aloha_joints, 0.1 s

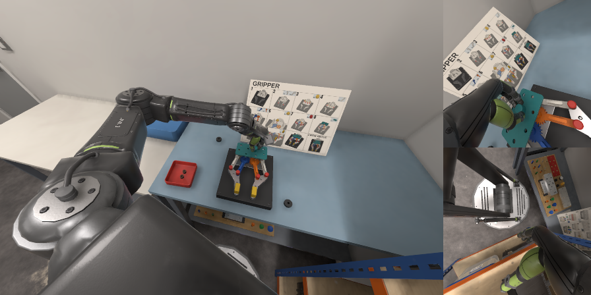R joints -63 8 -1 140 0 -80 -43, 1 -251 756, -43 -49 -76, 48 59 -65, 96, tips 15 -12 123, 21 106 124, 4 106 125, -13 107 122, -28 104 102. L joints 80 49 -89 113 51 -63 56, 500 144 961, 0 -1 -100, -96 30 0, 13, tips 15 -31 124, 24 -57 125, 6 -59 126, -10 -43 56, -22 -42 51. Torso joints 458. Base. Head 33 49. Camera 85 43 1424, 55 36 -76, 55 -84 0
[1.390, 0.852, -1.551, 1.972, 0.895, -1.092, 0.969, 0.13, 0.015, -0.031, 0.124, 0.024, -0.057, 0.125, 0.006, -0.059, 0.126, -0.010, -0.043, 0.056, -0.022, -0.042, 0.051, -1.106, 0.133, -0.025, 2.451, 0.009, -1.402, -0.747, 1.00, 0.015, -0.012, 0.123, 0.021, 0.106, 0.124, 0.004, 0.106, 0.125, -0.013, 0.107, 0.122, -0.028, 0.104, 0.102, 0.458, 0.000, 0.000, 0.000, 0.578, 0.857]

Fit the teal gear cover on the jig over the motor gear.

[1.384, 0.851, -1.553, 1.970, 0.885, -1.089, 0.975, 0.00, 0.016, -0.052, 0.117, 0.022, -0.048, 0.122, 0.005, -0.047, 0.120, -0.011, -0.043, 0.056, -0.021, -0.041, 0.051, -1.106, 0.133, -0.025, 2.451, 0.009, -1.402, -0.747, 1.00, 0.015, -0.012, 0.123, 0.021, 0.106, 0.124, 0.004, 0.106, 0.125, -0.013, 0.107, 0.122, -0.028, 0.104, 0.102, 0.458, 0.000, 0.000, 0.000, 0.577, 0.856]
